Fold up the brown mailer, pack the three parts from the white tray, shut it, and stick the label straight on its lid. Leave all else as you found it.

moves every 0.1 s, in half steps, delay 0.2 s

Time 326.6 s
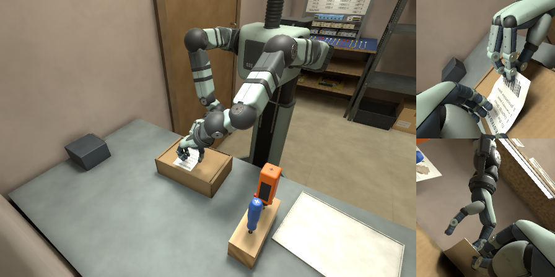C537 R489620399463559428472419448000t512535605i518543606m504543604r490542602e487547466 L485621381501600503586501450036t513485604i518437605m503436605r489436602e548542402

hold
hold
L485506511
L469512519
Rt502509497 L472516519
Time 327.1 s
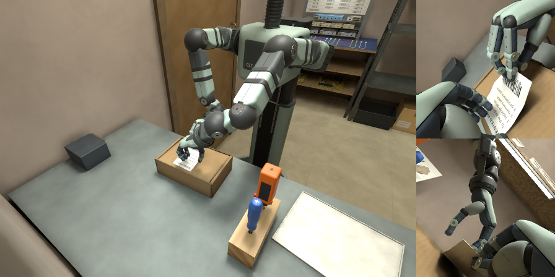C537 R489620399463559428472419448000t512534605i517542606m504543604r490542602e487547466 L485621381501600503586501450036t513485604i518437605m503436605r489436602e548542402

L483516513
L494510508
L499502504
hold
hold
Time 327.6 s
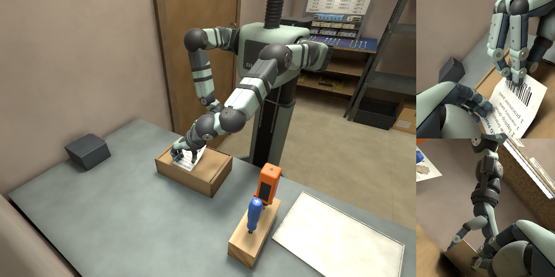C537 R489620399463559428472419448000t512534605i517542606m504543604r490542602e487547466 L479625384501600504586501450036t513485604i518437605m503436605r489436602e546547403

hold
hold
hold
hold
hold
L502504504
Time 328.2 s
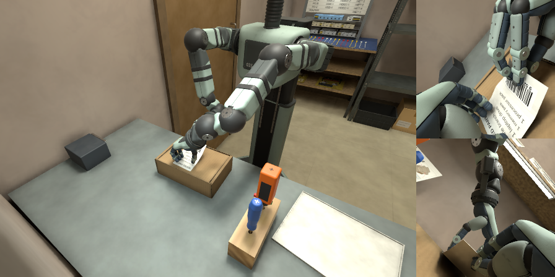C537 R489620399463559428472419448000t512534605i517542606m504543604r490542602e487547466 L479625384501600503586501450036t513485604i518437605m503436605r489436602e546547403

L502508504
Rt503510496 L502510504
L502508504
L502508504
L502506504
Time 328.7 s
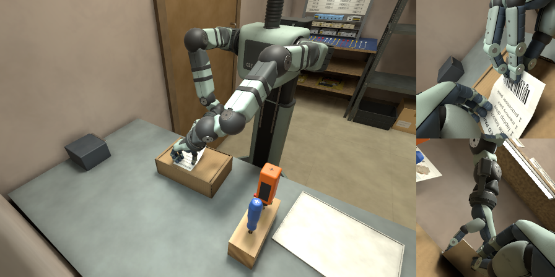C537 R489620399463559428472419448000t512534605i517542606m504543604r490542602e487547466 L479627384501600504586501450036t513485604i518437605m503436605r489436602e546548403

hold
L502502504
R500504503
R502512504
R502516501
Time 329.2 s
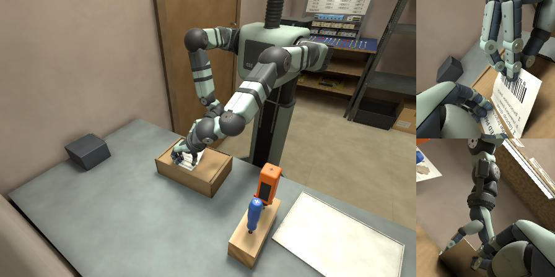C537 R489620399463559428472419448000t513534604i517542606m504543604r490542602e487547466 L479628384501600503586501450036t513485604i518437605m503437605r489436602e546549403

R500516500m500498499
Lm500499501
hold
hold
Rt501505498i500498499m500499499
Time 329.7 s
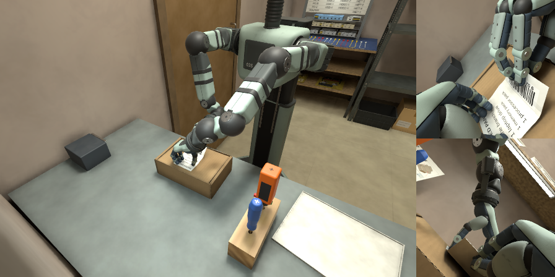C537 R489623400463559428472419448000t513533604i517542606m504543604r490542602e488550465 L479628384501600503586501450036t513485604i518437605m503437605r489436602e546549403

Rt500499500i500501500m500499500
Rm500501500r500501500
hold
Rt500500499i500503501m500502500r500502500
Rm500502500r500502500
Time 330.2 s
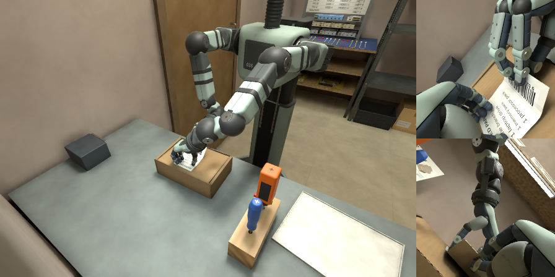C537 R489623399463559428472419448000t512531605i517542605m504543604r490542602e488550465 L479628384501600503586501450036t513485604i518437605m503437605r489436602e546549403

Rt500496499i500509501m500505500r500506500
Rt500491500i500512500m500509501r500507500 Lm500498501
Rt500490500i500509499r500508500
Rt500492500r500506501 Lt499500500
Rt500495500
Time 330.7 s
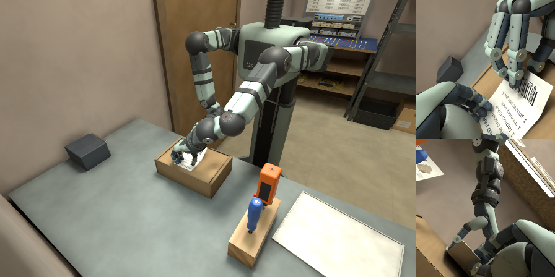C537 R489623399463559428472419448011t513526604i517550607m504550604r490549602e488550465 L479628384501600503586501450036t513485604i518437605m503437605r489436602e546549403

hold
R502500504
R504500508t500500501 Lt501500500
R506500512t500501501
R507500515t500502500
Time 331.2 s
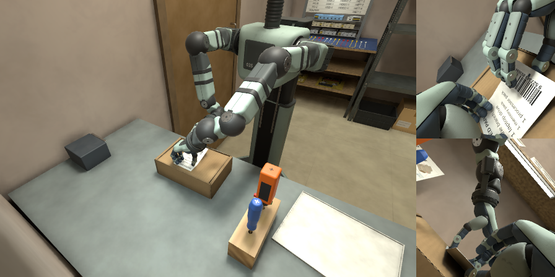C537 R489623400463559428472419448021t513520604i517554605m504553605r490553602e488550465 L479628384501600504586501450036t512485604i518437605m503437605r489436602e546549403

R510500520t500502500
R514500525t500502500
R515500530t500502500 Lm500498500
R516502533504498498500t500503500
R513504537509494494500
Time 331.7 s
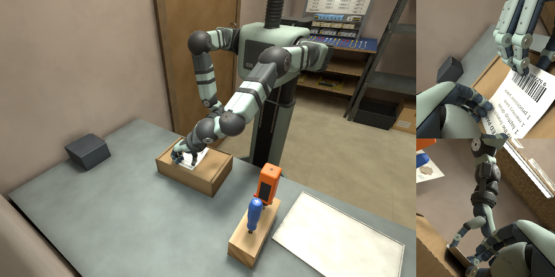C537 R492624404463559428472419448018t513523605i517554605m504553605r490553602e491549464 L479628384501600503586501450036t513485604i518437605m503437605r489436602e546549403

R508506540513492492500e501474506 Lt499500500
R505510541515492493500e500474507
R505514541516492494500e498478506
R504522532515494496500 Lm499498501
R500534517512496497500
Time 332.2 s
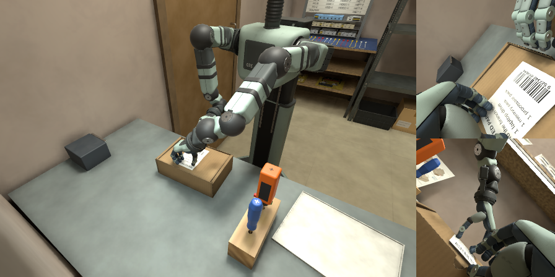C537 R494625414470567432471426440016t513525605i517554605m504553605r490553602e493544464 L479628384501600503586501450036t513485604i518437605m504436605r489436602e546549403

R498542506510498500500
R497544498507500500500 Lt499501500m500499501
R495534497506502499500
R498514499
Rm499502501
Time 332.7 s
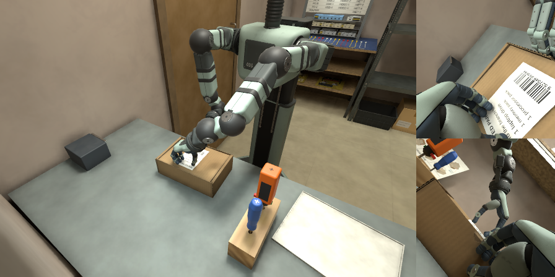C537 R494636418474575439472434431015t513525605i517554605m504553605r490553602e492547463 L479628384501600503586501450036t512485604i518437605m503436605r489436602e546549403

Lt501500500
hold
L500504503
Rm500503501 L497506500
L497508500
L499508504m500498501
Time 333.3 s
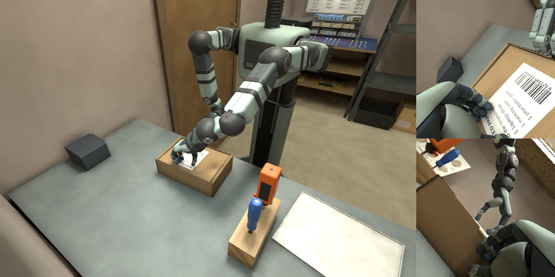C537 R494637417474575440471434430015t513525605i517554605m503552605r490553602e491549464 L479628384501600503586501450037t513486604i518437605m503437605r489436602e546550403

Rm500502501 L506508512t499499500
L513508524t499498500m500497501
L517510532
L518510533
L520508534t503499501
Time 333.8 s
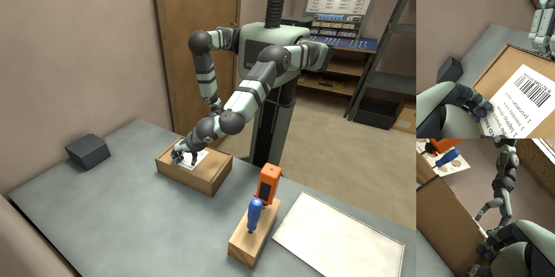C537 R494637417473575440471434430016t513525605i517554605m503553605r490553602e491549464 L479628385501600503586501450037t511486604i518437605m503437605r489436602e545547404

L520508534
L519508531t503500500m501498501
L519510531t504500500
L518510533
L518508533m501499501
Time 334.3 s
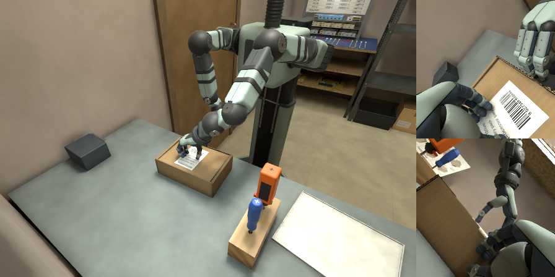C537 R494637417473575440471434430016t513525605i517554605m503554606r490553602e491549463 L483628392501600503586501450036t510484605i518437605m503435606r489436602e542539410

L519508531
Rm500502500 L518508530t503501500m500500501
L515508523
L510508514
hold
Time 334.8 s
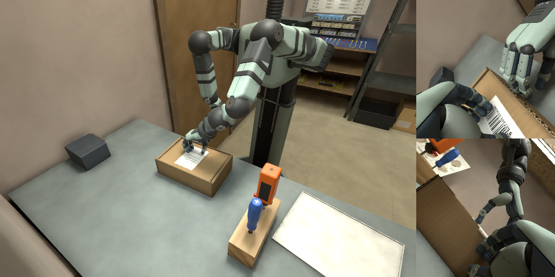C537 R494637417473575440471434430016t513525605i517554605m503554605r490553602e491549463 L487628400500600503587501450036t513484604i518437605m504436605r489436602e540534416

Lt501501501
Lt500500501
hold
Lt500501500
L501494498t500501500
Rm500503501 L502486494501498498500e512492487
L497482476t499500500e520496472
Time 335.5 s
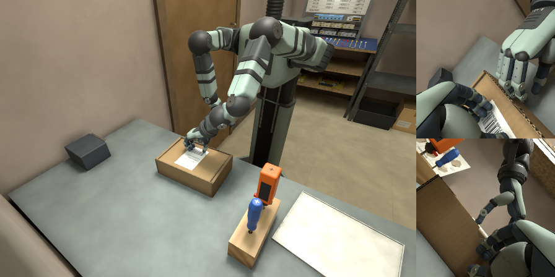C537 R494637417473575440471434430016t513525605i517554605m503553605r490553602e491549464 L488628401501600503586501450036t514484605i518437605m503436606r489436602e540533417

L492486453m500501499
Rm500501501 L485492435
L484496430
Rm500499500 L487502439
Rm500499499 L492510460
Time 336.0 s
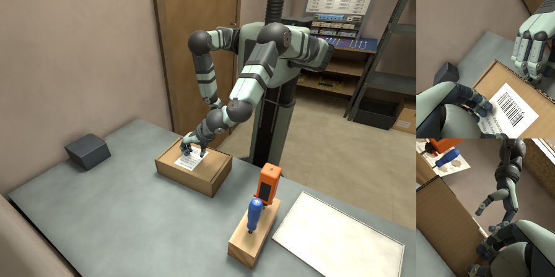C537 R494637417473575440471434430017t513525605i517554605m503556606r490553602e491549464 L486625392502600504587500450036t513485605i518437605m504436605r489436602e544536409

Rm500499499 L497514480
L501514496
L500510503
L502508504498500499500
hold
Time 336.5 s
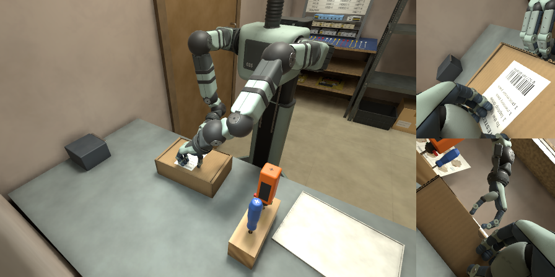C537 R494637417474575440471434430016t513525605i517554605m503554605r490553602e491549463 L484628382501600504587501450036t513485605i518437605m504437605r489436602e548546401

Lt500500499
Lm500499501
hold
L503508502t500499500m500498501
hold
Lm499497502
L506510509
L512510518
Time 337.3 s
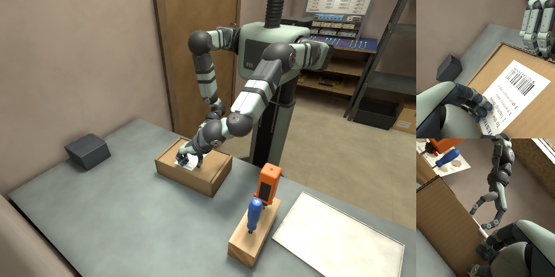C537 R494637417474575440471434430016t513525605i517554605m503554605r490553602e491549463 L484628382501600503587501450036t513485604i518436605m504437604r489436602e547546401

L516510529m500497502
L520510537t501500501
L522510538
L522510535m501496502
L520510534
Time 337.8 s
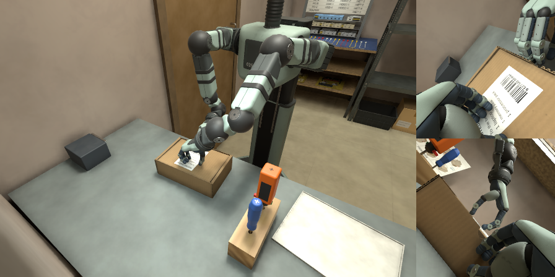C537 R494637417474575440471434430016t513525605i517554605m503554605r490553602e491549463 L486628386501600503587501451035t512485604i518436605m502437605r489436602e546541405

L522510535t502500500
L522510535m501497502
L522510535
L522510535m502497502
L520510534
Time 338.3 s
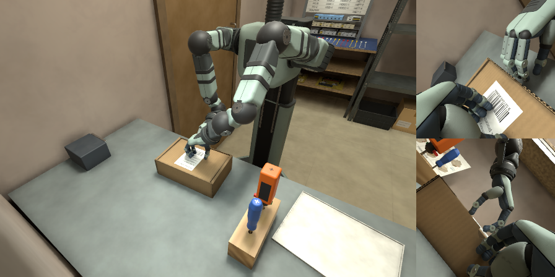C537 R494637417474575440471434430016t513525605i517554605m503554605r490553602e491549463 L490628393501600502587501450036t512485605i518436605m503436605r489436602e544534410

L517508527
Lt499500499
L506510509t499500500
Lm501498501
hold
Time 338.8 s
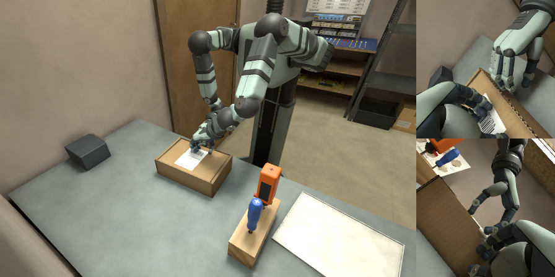C537 R494637417474575440471434430016t513525605i517554605m503554605r490553602e491549463 L494628399500600503587501451036t513485605i518436605m504436606r489436602e543531414

hold
R497490515 L505492506
R487476528503500500500 L509474504501498498500
R463458530515500496500 L523460492500482503500m499500500
R439442527530500492500 L543454481500462507500m499502499
R424434524531494488500e459386574 L559456473500450510500
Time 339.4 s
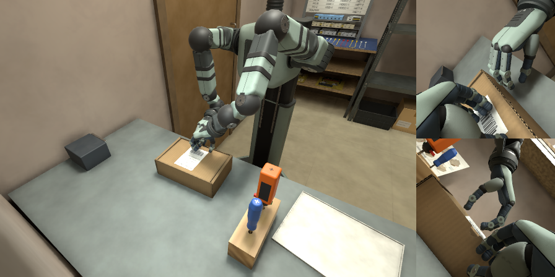C537 R493635420474576441471435430016t513525605i517554605m503554605r490553602e492546464 L494626399501600503587501451037t512485605i518436605m505434607r489436602e543529415

R416436524524488487500e512400548 L567462469499446512500
R414440524515490496500e509432539 L583466463499446512500
R411446528509492501500 L598466459499446512500
R411450532506492502500 L604466459499448512500
R414452534506492505500 L600468463499454512500
